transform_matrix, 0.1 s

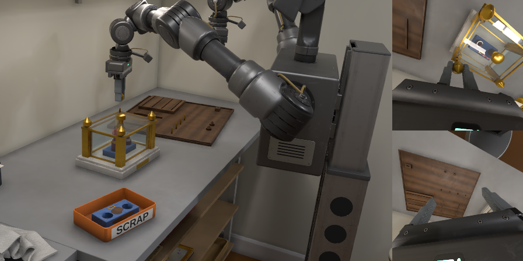R 366 -286 1082, 0 0 -100, -46 89 0, 110. L 608 -5 983, 0 0 -100, -12 99 0, 24. Base. Camera 40 1338 1423, 21 -91 -35, -96 -25 8
right matrix: -0.887 -0.461 0.000 0.366 -0.461 0.887 0.004 -0.286 -0.002 0.004 -1.000 1.082; gripper: 0.110
left matrix: -0.993 -0.117 -0.002 0.608 -0.117 0.993 0.001 -0.005 0.002 0.001 -1.000 0.983; gripper: 0.024
base: 0.000 0.000 0.000

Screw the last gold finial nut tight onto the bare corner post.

right matrix: -0.887 -0.461 0.000 0.366 -0.461 0.887 0.005 -0.285 -0.002 0.004 -1.000 1.082
left matrix: -0.992 -0.130 0.000 0.609 -0.130 0.992 0.000 -0.008 0.000 0.000 -1.000 0.983; gripper: 0.018
